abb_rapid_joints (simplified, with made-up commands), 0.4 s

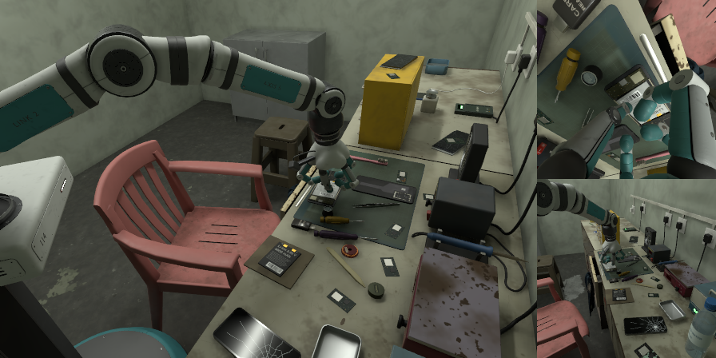R joints -3 62 54 -1 59 -44, 796 30 34, 9 -1 -100, 68 73 6, 21, tips 0 2 146, 26 -8 108, 16 22 108, -16 22 109, -25 -8 108. Torso joints 669. Camera 467 -590 560, 21 79 -57, 95 -30 -6
MoveAbsJ [-2.5,62.1,53.8,-0.6,58.8,-44.1], v10, fine, tool0;
g_MoveTo 20.9;
Set_thumb [0.0,1.8,145.7];
Set_index [25.8,-8.5,107.9];
Set_middle [15.9,21.6,108.3];
Set_ring [-15.8,21.6,108.5];
Set_little [-25.5,-8.0,108.0];
Set_torso [669.3];

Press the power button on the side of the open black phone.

MoveAbsJ [-4.2,64.2,48.1,-0.8,62.4,-42.4], v80, fine, tool0;
g_MoveTo 20.3;
Set_thumb [0.0,0.3,146.5];
Set_index [25.9,-8.6,107.8];
Set_middle [15.9,22.0,108.6];
Set_ring [-15.9,22.0,108.5];
Set_little [-25.6,-8.0,108.2];
